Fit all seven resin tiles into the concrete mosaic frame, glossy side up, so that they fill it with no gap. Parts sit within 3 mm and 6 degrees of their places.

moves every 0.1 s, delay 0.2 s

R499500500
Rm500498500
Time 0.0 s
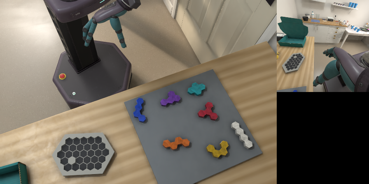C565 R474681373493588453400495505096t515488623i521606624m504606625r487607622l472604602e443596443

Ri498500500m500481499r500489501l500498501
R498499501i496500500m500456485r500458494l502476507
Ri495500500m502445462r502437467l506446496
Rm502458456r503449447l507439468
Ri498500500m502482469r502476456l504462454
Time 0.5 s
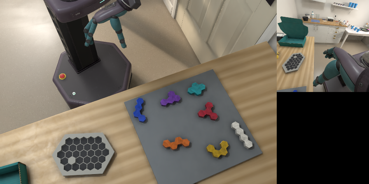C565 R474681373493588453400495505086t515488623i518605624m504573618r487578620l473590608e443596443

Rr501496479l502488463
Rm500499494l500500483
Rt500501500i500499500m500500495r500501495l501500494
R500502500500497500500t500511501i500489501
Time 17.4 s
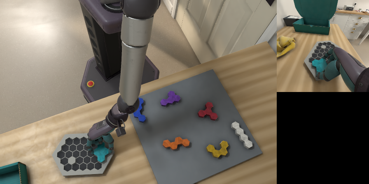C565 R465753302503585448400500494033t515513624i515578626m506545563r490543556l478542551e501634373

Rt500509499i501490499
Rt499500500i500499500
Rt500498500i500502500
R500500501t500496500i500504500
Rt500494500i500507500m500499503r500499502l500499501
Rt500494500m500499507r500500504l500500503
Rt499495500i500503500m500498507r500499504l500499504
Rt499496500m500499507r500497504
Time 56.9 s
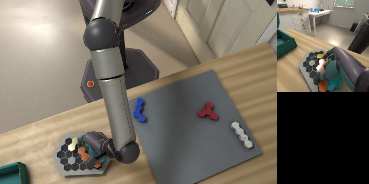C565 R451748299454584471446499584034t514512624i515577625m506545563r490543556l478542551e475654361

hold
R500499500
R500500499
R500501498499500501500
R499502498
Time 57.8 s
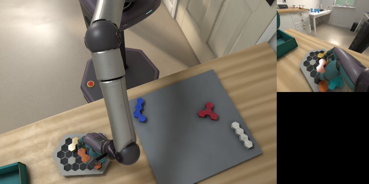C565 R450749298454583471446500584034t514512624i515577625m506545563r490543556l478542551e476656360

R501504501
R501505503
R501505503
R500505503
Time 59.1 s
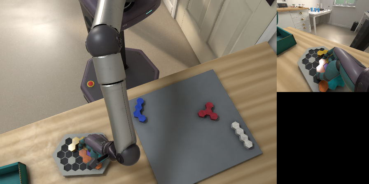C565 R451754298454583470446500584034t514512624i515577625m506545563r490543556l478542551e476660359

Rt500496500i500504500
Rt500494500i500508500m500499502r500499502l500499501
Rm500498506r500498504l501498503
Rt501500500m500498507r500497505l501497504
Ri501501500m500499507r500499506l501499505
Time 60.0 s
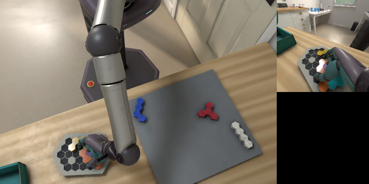C565 R451753298454583470446500584042t515508624i515586626m506543572r490541563l479539557e476658359

R519469505500493500500t500508500i501493500m500500499r500499499l501500500
R534470507500486500500t500503500i500495500m500501500r500500501l501500500
R548473509500481500500i500495500r500500501
R555478510500478500500t500503500i500497500m500500501l500500501
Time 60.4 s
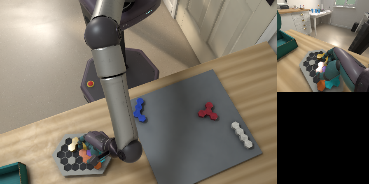C565 R455743299455583468442500581032t515514625i515580626m506543573r490540565l479539559e478648363

R556484511500478500500t500504499i500494499
R556488511500478500500t500502500i500499500
R556491511500478500500
R556493510499477500500
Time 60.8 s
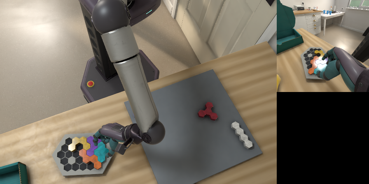C565 R474736302465583458423500563024t515519624i515573625m506543574r490540566l479539560e485638368

R556495510499477500500
R556496510500477500500
R556496510500478500500
R556497510500478500500
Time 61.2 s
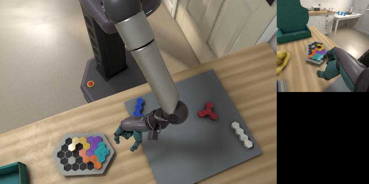C565 R494734304478583449408500540026t515518624i515575626m506543574r490540566l479539560e493633372

R555498510500478500500
R555499509500477500500
R555501509500477500500
R555501509499477500500
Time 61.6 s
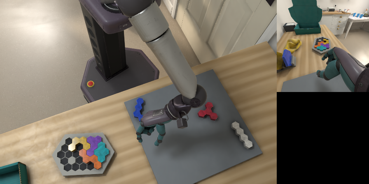C565 R515733307492583445401499513026t515518625i515575626m506543574r490540566l479539560e500631375

R555501509499477499500
R555502509499477499500
R555502508500478499500
R555504509500478500500
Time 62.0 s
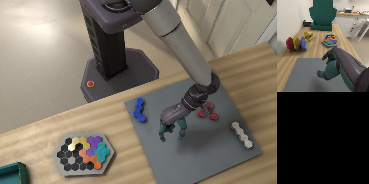C565 R535734310508583445401500485026t515518625i515575626m506543574r490540566l479539560e506631378

R555504508500477500500
R555504508500477500500
R555505508500477499500
R555506508500477499500
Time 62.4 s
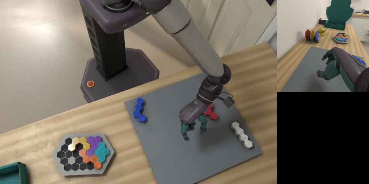C565 R556735313523583449409500459026t515518625i515575626m506543574r490540566l479539560e512633379

R554508508499477499500
R555508507499477499500
R553510507500478500500
R550511506500480500500
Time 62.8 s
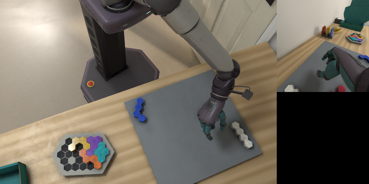C565 R576738316536583457424500435026t515518625i515575626m506543574r490540566l479539560e518636379

R542513506500483500500
R532515504499487499500
R520513503500491499500
hold
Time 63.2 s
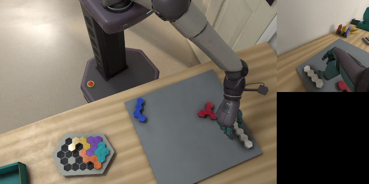C565 R594742318545583467441500419026t515518625i515575626m506543574r490540566l479539560e524643379

R502502501
hold
hold
hold
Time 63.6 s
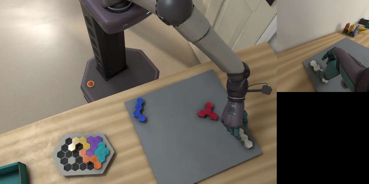C565 R598745319547583470446500416026t515518625i515575626m506543574r490540566l479539560e525644378

hold
R497499499
hold
R497499499
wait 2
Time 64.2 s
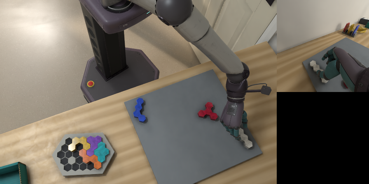C565 R598745318547583470446500416026t515518625i515575626m506543574r490540566l479539560e524644378

hold
R509509496
R518518492499499500500
R517524492
R509521495
R501515499
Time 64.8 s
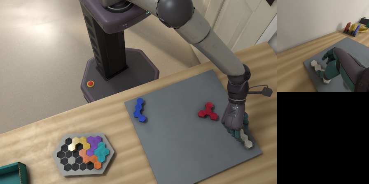C565 R601749317547583470446500416026t515518625i515575626m506543574r490540566l479539560e528651377

R499510501
R499506501
hold
hold
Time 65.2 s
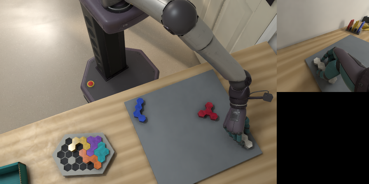C565 R603755316547583469447499416026t515518625i515575626m506543574r490540566l479539560e530654377

Rt500505500i500494500
hold
Rt500505500i500494500
Rt500504500i500494500
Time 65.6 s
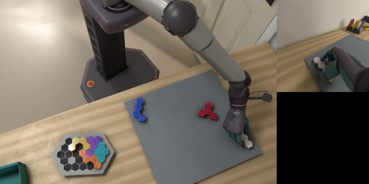C565 R603755316547583469447499416022t515520625i515572626m506543574r490540566l479539560e530655377

Rt500504500i500494500
Rt500505500i500494500
Rt500505500i500493500
Rt500504499i500494498
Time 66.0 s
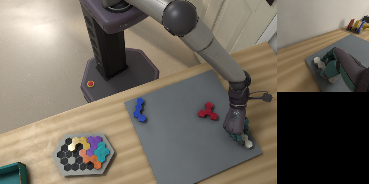C565 R603755316547583469447499416014t515525625i516566626m506543574r490540566l479539560e530655377

Rt500510497i501488496m500500498r500500497l500500498
Rt501517495i503483494m500500497
Rt501519494i503483494r500500497l501500497
Ri503483494m500500497r500500497l501501497
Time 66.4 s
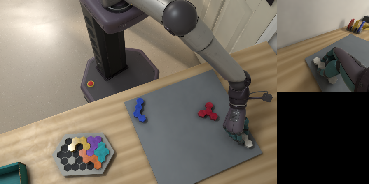C565 R603755316547583469447499416013t515526625i515563625m506543573r490540565l479539559e530655377

Rm500500497r500500497
Rt502518495m500500497r500500497l500500498
Rm500500497r500500497l500500498
hold
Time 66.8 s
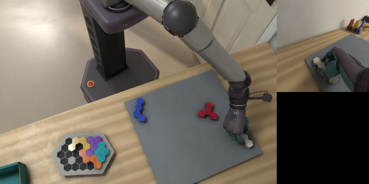C565 R603755316547583469447499416012t515527624i516563625m506544569r490540560l479540555e530655377

R498498500m500500497r500501497l500501498
R498491500
R498483500m500500497l500501498
R497474500500501500500
R492468499500503500500m500501498r499501499
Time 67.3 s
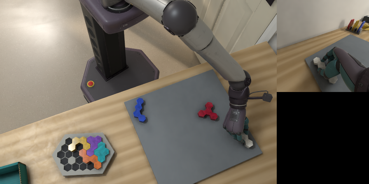C565 R603753316547583469446499416012t515527624i516563625m507544565r490541557l478541552e529653377

R480461498500507500500
R467457496500512500500
R455460494500516500500m500501499r500502499l500501499
R447467493501519500500
